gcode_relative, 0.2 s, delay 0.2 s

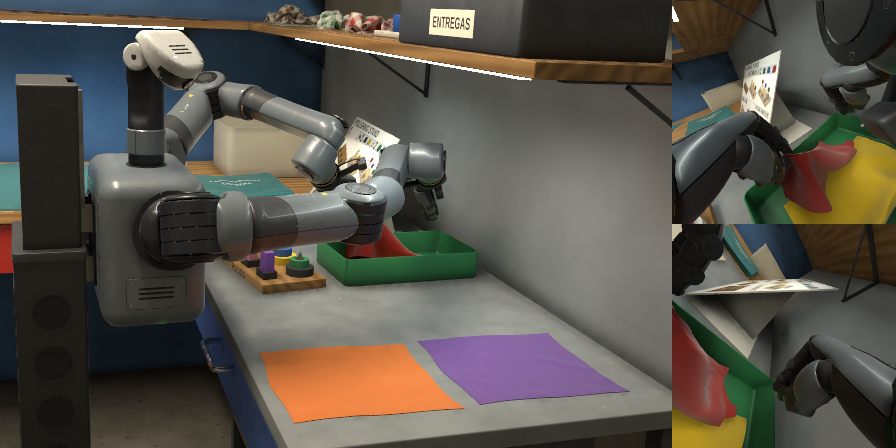R 712 221 115, 41 19 -89, 21 93 29, 0, tips 13 41 120, 23 45 123, 6 52 120, -14 42 57. L 534 221 115, 43 3 -90, -40 -89 -22, 0, tips 16 -47 120, 25 -62 125, 6 -62 122, -14 -43 57. Base. Camera -149 -1466 549, 34 91 -24, 94 -34 5

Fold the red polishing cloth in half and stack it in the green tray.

T1 M100 (thumb) 0.6 2.2 -0.4
T1 M100 (index) -0.3 -0.9 -0.6
T1 M100 (middle) 0.0 -2.1 0.0
T2 G91 G1 X-0.3 Y0.0 Z0.1
